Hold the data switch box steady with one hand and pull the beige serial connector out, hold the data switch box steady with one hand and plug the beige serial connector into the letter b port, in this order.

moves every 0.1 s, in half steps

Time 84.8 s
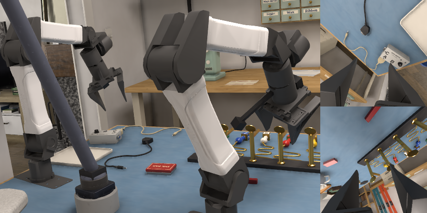C512 R559574495528583548447472580075 L451568602530591529405530506075

hold
R502490501 L499500502
R503476503500500500491 L498498508499502502496
R505448512502500501500 L498498514501504504500
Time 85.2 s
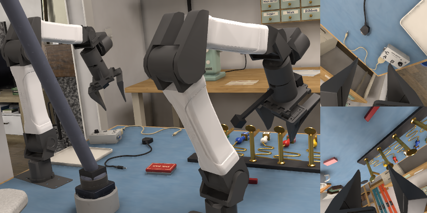C512 R559572495528583548447472580066 L451568603529591529404529506071

R509416521506498502493 L497496526500504506497
R497398543512496503500 L496498532502504509500
R476392568517494506492 L493502535501504511497
R447410592520492511500 L493506535501506511500
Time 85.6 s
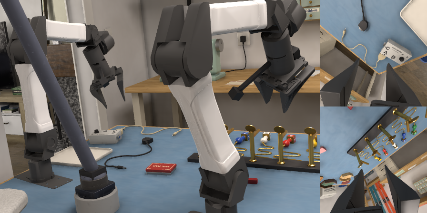C512 R558556503525580554446465576051 L450568608526592529403524509065

R425434606521490514492 L493508535499506510500
R408462616521490514500 L493510535499506510500
R398478620521488516492 L493512533499506510495
R394488621521488516500 L492516531499506510500
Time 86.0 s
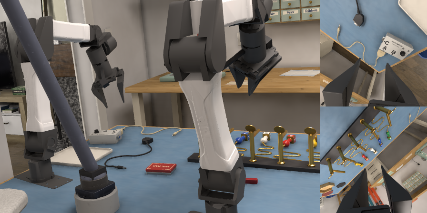C512 R542550522514575565445452568035 L449570613522594528403519513060

R394496619521488516492 L492518531499506510497
R391502616520488518500 L492518531499504510500
R388510611520488520493 L494520531501506511497
R385520606517486523500 L494522530501506511500
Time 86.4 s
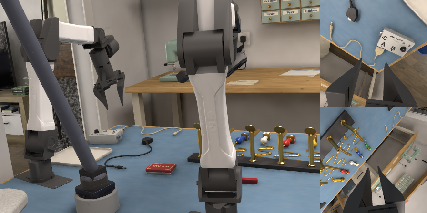C512 R524549542501567575446438557020 L448573618517595527402513516054

R383526606514484524492 L495524528499506510500
R386530605512484524500 L495526526499506510500
R384532604510484525495 L496528524499506510500
R384530602510482525500 L494530521499506510500
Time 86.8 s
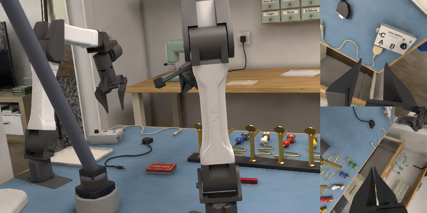C512 R505554560485560578451427547004 L447577622512596526402507520054

R382528604511480528495 L494532521499506510497
R380530603511480528500 L497532518499506510497
R381534601507480529500 L498534516499506510500
R381540599505478530500 L496532515500504508500
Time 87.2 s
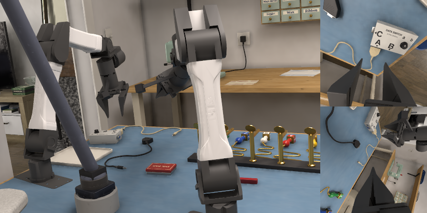C512 R485559577467552579459417538000 L447583624508597525403502523051

R382544597503478530500 L497530512
R382550595501476529500 L500526506501502502500
R383554593499476529500 L501522502
R387560590498480524500 L498516501
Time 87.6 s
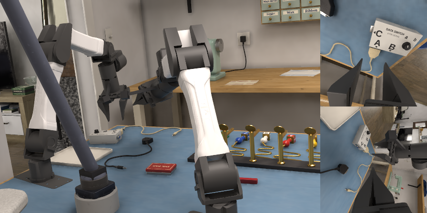C512 R465567594448543574470410532000 L447586626507596526403501524051

R395564584497486518500
R409564571497490510500
R425560559498494506500 L498508499
R444552541
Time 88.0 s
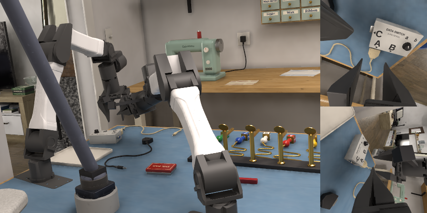C512 R451576606442540571474408530000 L447587626507596526403501524051

R464544528
R479532517
hold
hold
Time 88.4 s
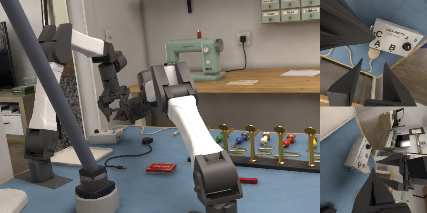C512 R448580609442540571474408531000 L447587626507596526403501524051

hold
L500508500499502502500
R495510503 L501514502
R495514505498500501500 L503520505499504504497
R496522507497500503500 L504532507501504504500
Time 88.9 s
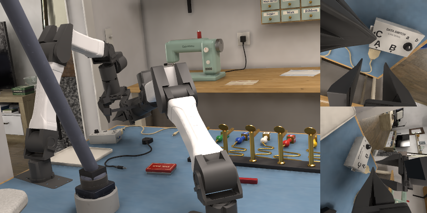C512 R447581609442540571474408531000 L447588626507596525403500525048

R494528509 L506540508501506504500
R492534508497500503500 L506546508501506504500
R497536510 L505548505500506506500
R498536506497500503500 L503546503500506506500
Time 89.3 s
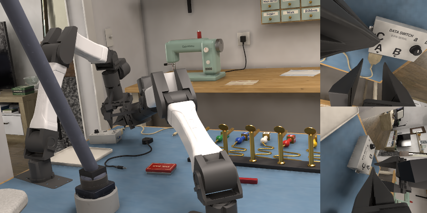C512 R447586611441540570476409532000 L448595627505596526404498528048

R498534506497500503500 L500540500501506504497
R499536502497500503500 L500530500501504502497
R502536501495500503500 L499522498499502502479
R504530501 L500516500499502502500
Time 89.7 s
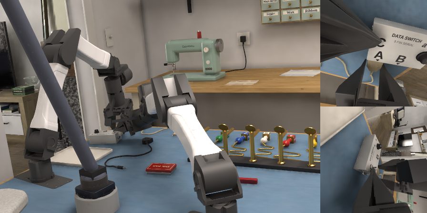C512 R447591611441541569477409534000 L448599628504596527405496530030

R504524501498502501500 L499512498499502502490
R504522501 L499512498499502502490
R507536498492502498500 L501512498499502502490
R509554490486502496500
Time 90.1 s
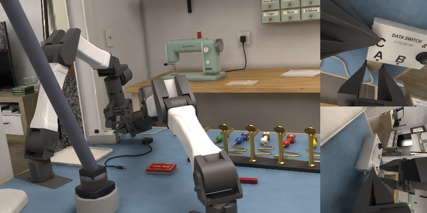C512 R447593611441541570478409534000 L448599628504596527405496530030

R510574484481502493500
R513600474473502491500
R517622467466504487500
R517626465
R519626468466504487500 L499512498
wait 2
R522712415438500478500 L513492545516490494500
R524796362409496468500 L528470592535482484500
R536864307383492459500 L551448631555506479500
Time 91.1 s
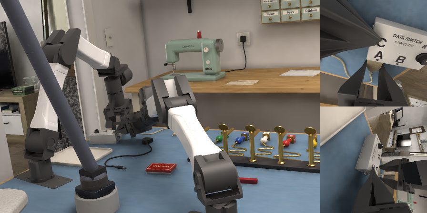C512 R446594611440541569477409534000 L448599629503596528404496526030

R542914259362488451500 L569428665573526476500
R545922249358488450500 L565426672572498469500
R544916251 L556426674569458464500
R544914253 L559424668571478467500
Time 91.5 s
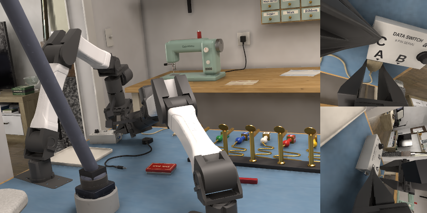C512 R446595610440543568476410536000 L448599629503596527403496525030

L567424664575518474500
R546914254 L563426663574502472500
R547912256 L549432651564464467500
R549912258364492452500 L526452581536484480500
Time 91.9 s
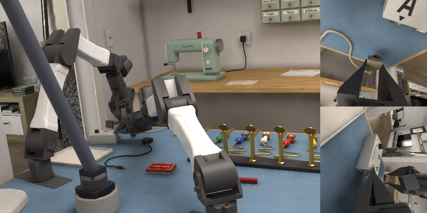C512 R446596610440543567476410536000 L454593646511586550402500522031

R548902269368492453500 L515484521514524502500
R539850310386494460500 L500504494500518506500
R528786361411496469500 L487514478489486501500
R521704412437500479500 L480526449476482504500
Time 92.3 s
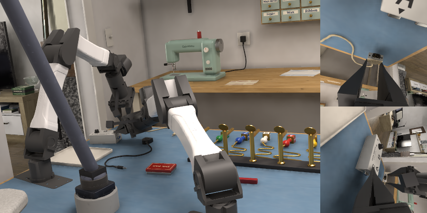C512 R446594610439541568477409534000 L454593644512587548403499525030

R515640450458502487500 L480532427468500510500
R513626458460502486500 L479528437474510512500
R513630458459502483500
R514632456459502483500
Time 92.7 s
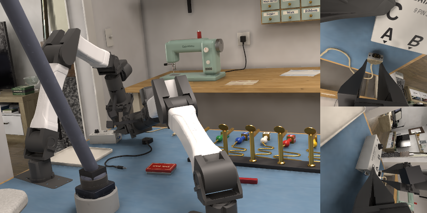C512 R446593611439539569479408533000 L451597637508592538404497528030

R512630455
hold
L495504488495502503509
L490500491
L483498494496502501500
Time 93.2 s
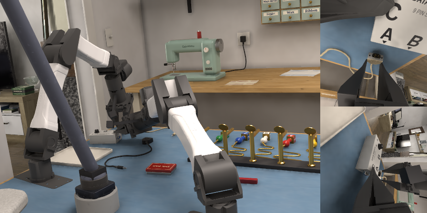C512 R446593611439539569479408533000 L450597637508592538404497528030

L473500493496504501509
L461504492493504502500
L456510493493504504500
L460514496493504504500
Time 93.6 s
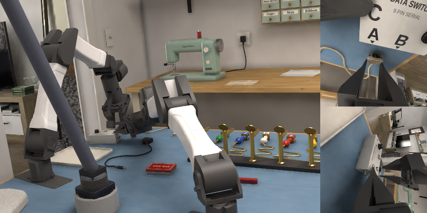C512 R446593611439539569479408533000 L446597637509593536405497530031

L466520495
L475526493493502504500
L480528489493500504509
L483528485490500506500
